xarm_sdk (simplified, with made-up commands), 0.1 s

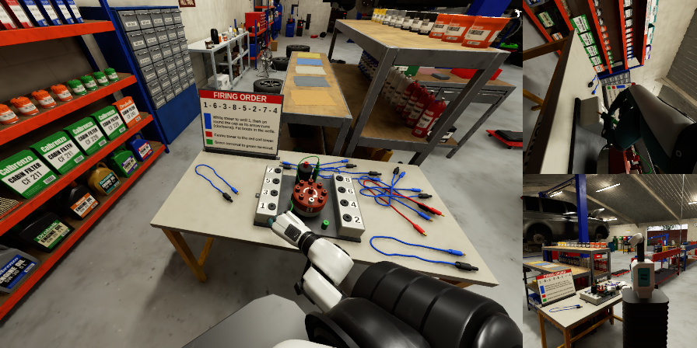R 329 -269 105, 64 -31 -70, 72 56 41, 1, tips 18 34 108, 19 55 109, 7 45 63, -10 43 56, -22 42 51. Base. Head -30 42. Camera 73 -46 651, 63 -37 -69, -50 -87 1
arm.set_servo_cartesian([328.7, -269.5, 104.6, 149.5, 35.5, 109.0])
arm.set_gripper_position(13)
arm.move_thumb(18.1, 33.6, 108.3)
arm.move_index(18.6, 55.4, 108.6)
arm.move_middle(6.5, 44.6, 63.2)
arm.move_ring(-9.8, 42.9, 55.9)
arm.move_little(-21.7, 42.0, 50.5)
base.move(0.0, 0.0, 0.0)
head.move(-29.9, 42.1)

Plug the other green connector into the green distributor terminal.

arm.set_servo_cartesian([311.1, -296.7, 106.3, 154.8, 42.7, 105.9])
arm.set_gripper_position(0)
arm.move_thumb(21.1, 59.0, 88.1)
arm.move_index(24.0, 33.1, 91.9)
arm.move_middle(6.6, 44.7, 63.1)
arm.move_ring(-9.9, 43.2, 55.8)
arm.move_little(-21.4, 42.0, 50.4)
base.move(0.0, -0.1, 0.0)
